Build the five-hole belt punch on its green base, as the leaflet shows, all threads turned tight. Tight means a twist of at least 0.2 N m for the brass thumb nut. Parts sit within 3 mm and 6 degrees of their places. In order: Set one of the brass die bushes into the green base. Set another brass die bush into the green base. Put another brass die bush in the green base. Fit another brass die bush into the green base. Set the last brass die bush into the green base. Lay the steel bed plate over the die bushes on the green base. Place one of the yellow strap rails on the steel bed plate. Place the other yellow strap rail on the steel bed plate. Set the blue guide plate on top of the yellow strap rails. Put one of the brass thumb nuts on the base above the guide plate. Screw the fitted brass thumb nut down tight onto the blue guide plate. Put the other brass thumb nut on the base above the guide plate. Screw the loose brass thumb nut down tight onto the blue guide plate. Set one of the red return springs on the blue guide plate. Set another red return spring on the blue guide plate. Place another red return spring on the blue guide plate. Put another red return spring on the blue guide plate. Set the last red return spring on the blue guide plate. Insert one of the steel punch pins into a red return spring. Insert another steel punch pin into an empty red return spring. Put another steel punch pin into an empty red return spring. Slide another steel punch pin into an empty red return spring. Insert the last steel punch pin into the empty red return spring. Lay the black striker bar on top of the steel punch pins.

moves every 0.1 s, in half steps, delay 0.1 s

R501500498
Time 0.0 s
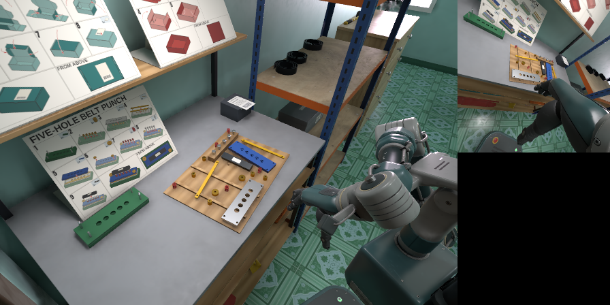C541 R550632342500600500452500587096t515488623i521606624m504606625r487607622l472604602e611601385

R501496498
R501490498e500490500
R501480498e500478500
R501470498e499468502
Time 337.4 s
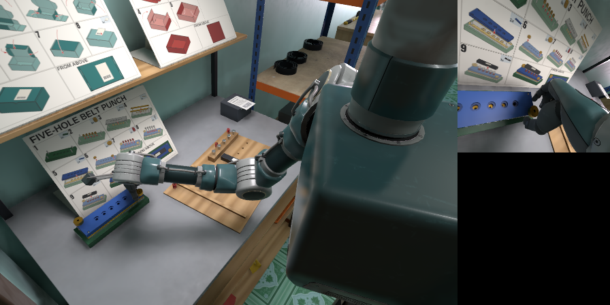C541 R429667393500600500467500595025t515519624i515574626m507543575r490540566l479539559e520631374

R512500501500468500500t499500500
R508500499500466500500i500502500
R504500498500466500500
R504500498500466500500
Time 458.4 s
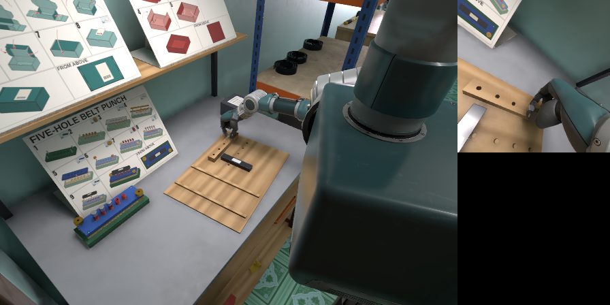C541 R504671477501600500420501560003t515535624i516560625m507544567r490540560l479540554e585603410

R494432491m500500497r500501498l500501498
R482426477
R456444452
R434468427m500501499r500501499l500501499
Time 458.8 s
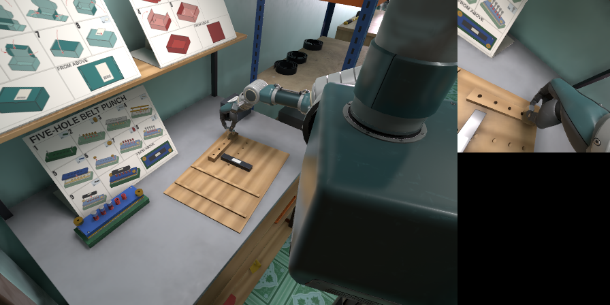C541 R502659475501600500420500560003t515535624i516560625m507544564r490541557l478540552e588599412

R422482416
R421484413
R421484413t502512496r499501499
R421484413
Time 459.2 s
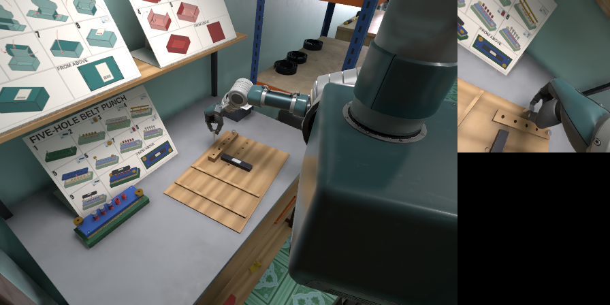C541 R488654459501600500420501560003t515535624i516560625m507545563r490542556l478541551e583602412

R423484415
R423486415
R423488415500500503500
R423488415
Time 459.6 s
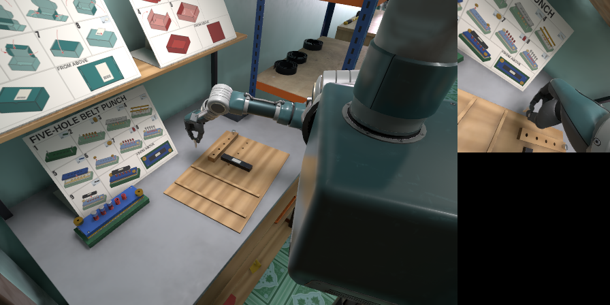C541 R471651441501600500420501560003t516535624i516560625m507545563r489543556l478541551e572609412

R421490413
R421492413
R421494413
R423496415
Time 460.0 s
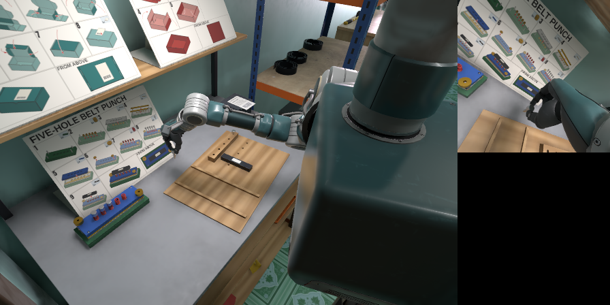C541 R455650423500600501420500561003t516535624i516560625m507545563r489543556l478541551e556617407

R423498415
R423498415502500501500
R423498415
R423498415
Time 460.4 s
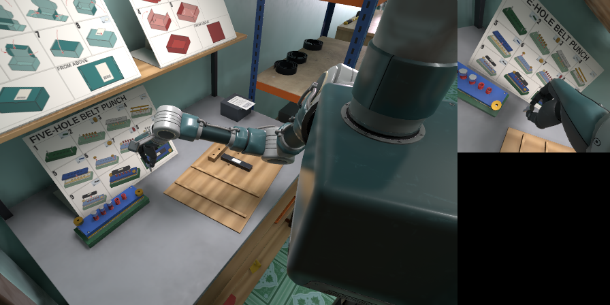C541 R438649406500600501420499561003t516535624i516560625m507545563r489543556l478541551e537623399

R423500415
R428504418
R447520439
R469534464e476502478
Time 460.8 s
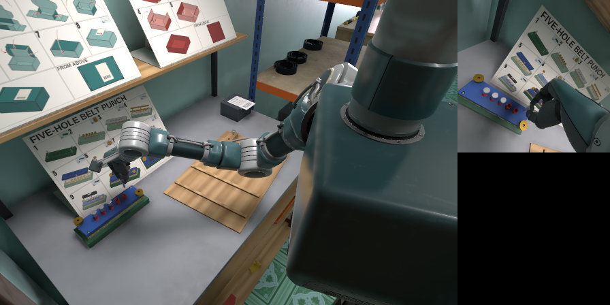C541 R422650388500600502420499561003t516535624i516560625m507545563r489543556l478541551e520625387

R489528485
hold
hold
hold
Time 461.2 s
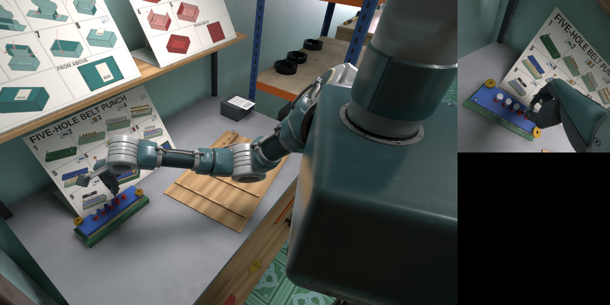C541 R417655384499600502420499561003t516535624i516560625m507545563r489543556l478541551e517625384

R502506497
R502514497
R502518497t500512496
R501518498
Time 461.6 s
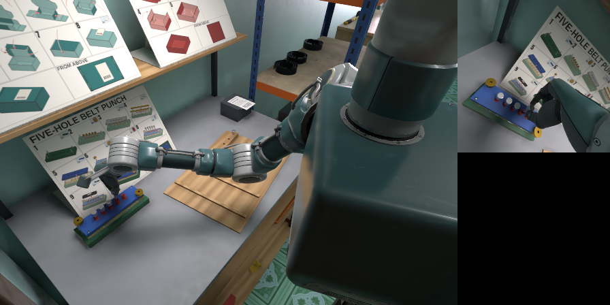C541 R417656384499600502420499561003t516535624i516560625m507545563r489543556l478541551e517626384

R502522497
R502524497
R502522497
R501516498
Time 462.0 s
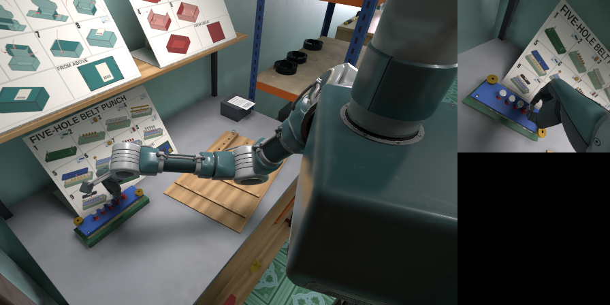C541 R417661384499600501420499561003t515535624i516560625m507545563r489543556l478541551e518627383

R501508498502500501500
hold
hold
hold
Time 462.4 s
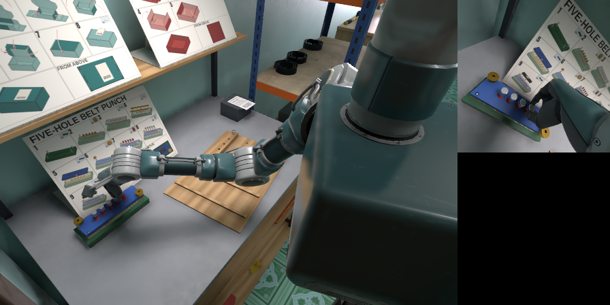C541 R418664384499600502420498561003t515535624i516560625m507545563r489543556l478541551e519627383

Rt500506498i501493498
Rt499500500i500499500
Rt500499500i500501500
Rt500499500i500502500
Rt501498500i500502500
